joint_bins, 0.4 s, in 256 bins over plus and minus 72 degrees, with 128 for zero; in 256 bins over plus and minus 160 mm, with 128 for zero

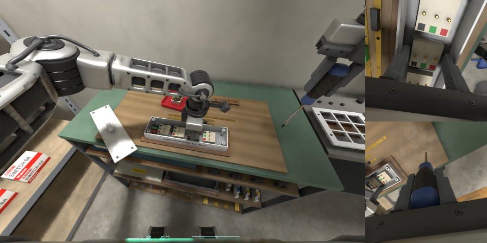R joints 113 70 -90 112 -74 107 -107, 370 -315 264, 0 0 -100, -47 -88 0, 29. L joints 89 5 -105 89 -91 75 -17, 398 -42 40, 0 0 -100, -98 19 0, 51. Torso joints 461. Base. Head 0 50. Camera 117 0 449, 64 0 -77, 0 -100 0

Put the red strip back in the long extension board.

128 128 128 128 128 128 128 0 132 126 133 119 134 134 127 90 128 128 128 128 128 128
